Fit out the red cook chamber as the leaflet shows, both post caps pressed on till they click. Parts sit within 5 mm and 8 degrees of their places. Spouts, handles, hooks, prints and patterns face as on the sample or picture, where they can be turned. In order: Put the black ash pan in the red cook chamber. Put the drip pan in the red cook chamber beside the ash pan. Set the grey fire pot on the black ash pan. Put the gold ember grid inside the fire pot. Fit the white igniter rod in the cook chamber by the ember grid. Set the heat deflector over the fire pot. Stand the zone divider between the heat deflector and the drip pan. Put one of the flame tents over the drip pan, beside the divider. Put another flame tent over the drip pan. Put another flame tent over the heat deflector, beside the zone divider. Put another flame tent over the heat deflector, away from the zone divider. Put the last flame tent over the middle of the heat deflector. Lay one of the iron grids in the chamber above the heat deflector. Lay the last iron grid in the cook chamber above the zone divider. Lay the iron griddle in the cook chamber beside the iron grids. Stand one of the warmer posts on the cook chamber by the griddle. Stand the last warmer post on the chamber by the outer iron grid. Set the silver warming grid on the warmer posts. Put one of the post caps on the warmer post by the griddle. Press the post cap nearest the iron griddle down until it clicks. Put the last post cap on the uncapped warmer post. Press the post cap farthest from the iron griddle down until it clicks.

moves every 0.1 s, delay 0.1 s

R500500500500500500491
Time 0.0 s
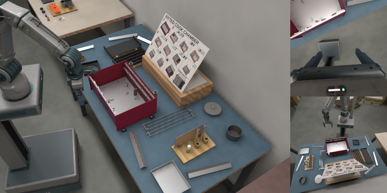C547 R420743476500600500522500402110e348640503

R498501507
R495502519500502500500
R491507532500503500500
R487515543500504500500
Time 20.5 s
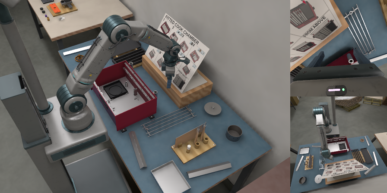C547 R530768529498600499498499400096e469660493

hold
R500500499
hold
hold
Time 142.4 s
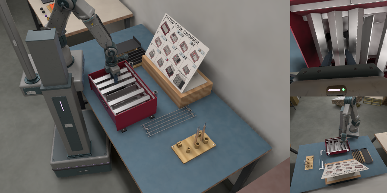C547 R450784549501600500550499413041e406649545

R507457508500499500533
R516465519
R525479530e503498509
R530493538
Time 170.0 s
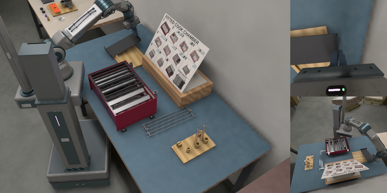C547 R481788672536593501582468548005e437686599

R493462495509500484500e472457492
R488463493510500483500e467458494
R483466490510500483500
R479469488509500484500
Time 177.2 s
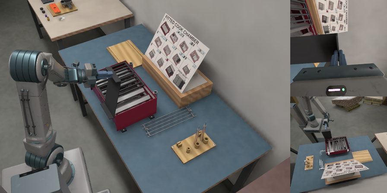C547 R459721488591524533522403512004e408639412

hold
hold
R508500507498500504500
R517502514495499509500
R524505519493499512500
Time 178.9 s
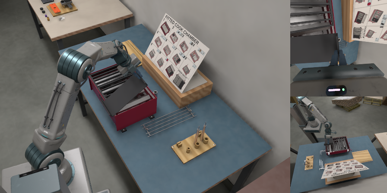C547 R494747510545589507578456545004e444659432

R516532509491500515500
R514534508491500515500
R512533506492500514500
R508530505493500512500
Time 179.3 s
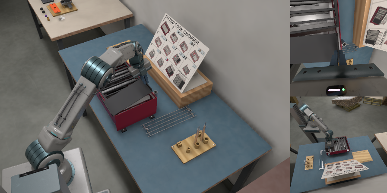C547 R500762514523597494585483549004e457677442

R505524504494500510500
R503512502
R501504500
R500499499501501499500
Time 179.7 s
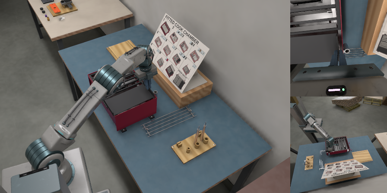C547 R503771515511599487587497550004e461687446

hold
R500499501500500500500
R501501502500500501500
R502504503499499502500
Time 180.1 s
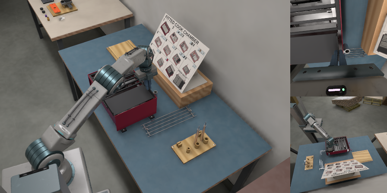C547 R503771515511599487587497550004e461688446

R502506503499499503500
R502506502499500503500
R502504500500500502500
R502503499500501502500
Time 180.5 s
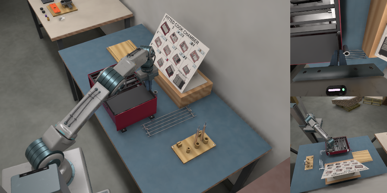C547 R503774516507599485586502550004e463693449

R501502499
R500502500500500502500
R500503500500500502500
R500503500500500502500
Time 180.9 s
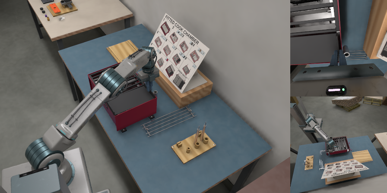C547 R504776516504599484587505550004e463696450

R500502500
hold
hold
R500501500500500501513
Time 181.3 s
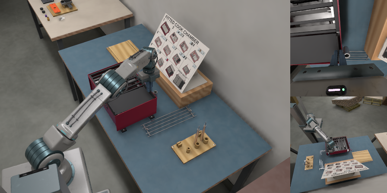C547 R504776516503598483587506550004e463697450

hold
hold
hold
R499493499
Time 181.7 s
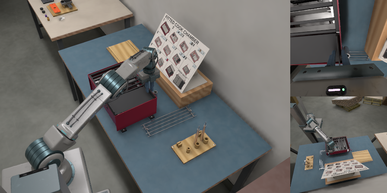C547 R504777516502598483587507550017e464698450

R498481499e500491495
R489472494500500500509
R476469486
R464473479
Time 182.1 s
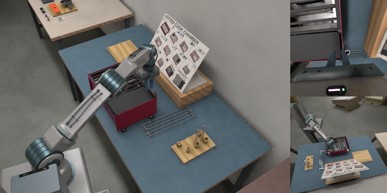C547 R501769514502598483587507550026e462688445

R457483475500500499500
R454492473
R452497473e484464476
R453500472
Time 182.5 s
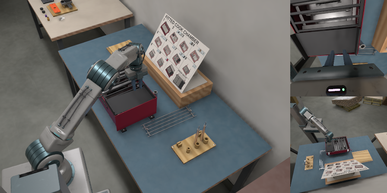C547 R482762504504598483587505550026e455669435

R453501472
R452502473500500500500
R452503473
R460505476
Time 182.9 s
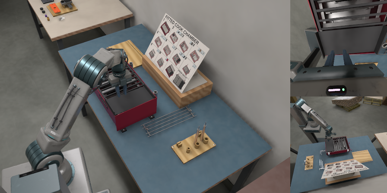C547 R460763491504599484587504550026e446657428

R470508482
R481508489e496496496
R492504495
hold
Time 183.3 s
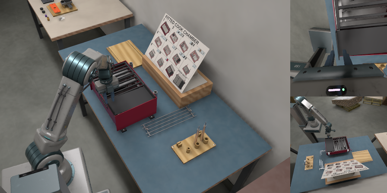C547 R451766485504599483587505550026e442654425

hold
hold
R500508501500501500500
R500516501
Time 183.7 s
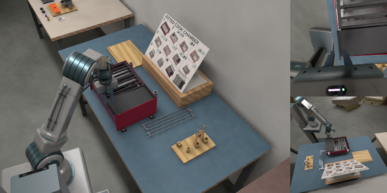C547 R451766485504599483587505549026e443655426

R500518501
R500514500
R500508499
hold
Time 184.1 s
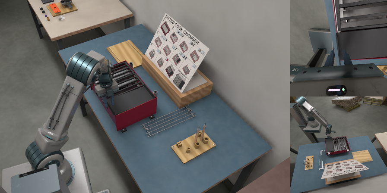C547 R451773485504599483587505549026e445658429

R500500500
R500500500500500500473
hold
R500500500
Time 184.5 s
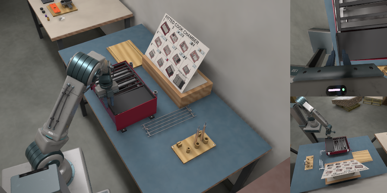C547 R451773485504599483587505549004e445658429

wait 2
R500498500
R500497501
R503497502
R505497502499500500500
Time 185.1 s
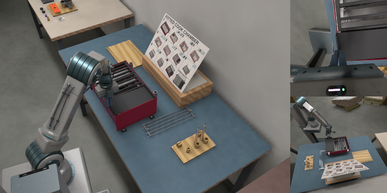C547 R451773486503598483587506549004e445658429

R505499502
R502500501500500499500
R500502500501500498500
R500504499501500497500
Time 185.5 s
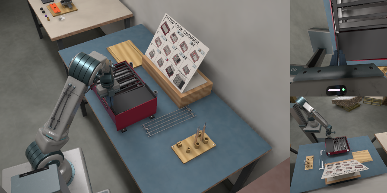C547 R452773486503598483587505549004e445658430

R500503498
R501502498500499498500
R501501498500499498500
R500502498500500498500
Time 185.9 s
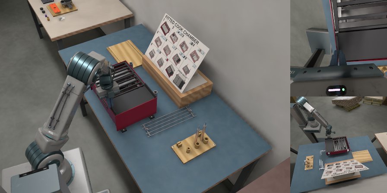C547 R452775486507599485586502550004e444658430

R499503499501500498500
R499504500501501497500
hold
hold
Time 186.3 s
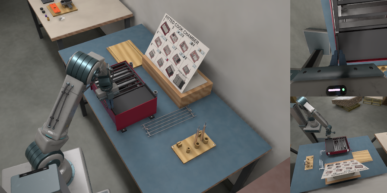C547 R452777486509599486587499550005e443658431

hold
R500500499500500499513
hold
R500500500
hold
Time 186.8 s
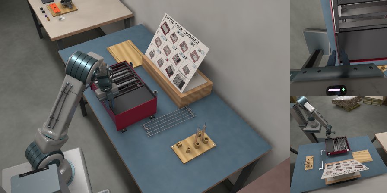C547 R452777485510599486587498550017e443658431

R501494500
R502482499500501500500
R512475496501504501517
R528475492502507501500
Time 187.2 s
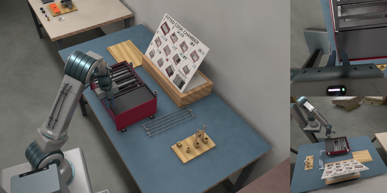C547 R453772485510599486587498549017e442655427

R543480489502510501500e512496478
R549486488503512502500
R550492488503514502500
R550495488503515501500
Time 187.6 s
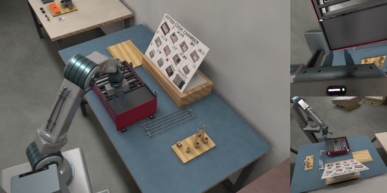C547 R471764481505599489594499535034e448654419

R550496488504516501500
R550496488505517501500
R550496488505518500500
R549497489505518500500
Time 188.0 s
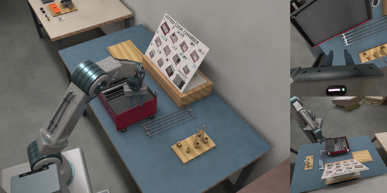C547 R492763475501600494599499511034e455657414

R549497489505517500500e520511490
R548497489504517500500e520512490
R548497489504518499500
R548497489505518499500
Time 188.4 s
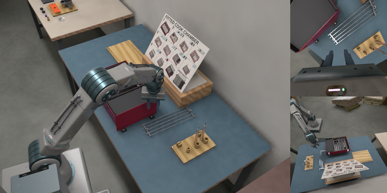C547 R513761471500600501599500485034e463662411

R549496489505518498500
R550496488504518498500
R550497489504517498500
R551497488504516498500
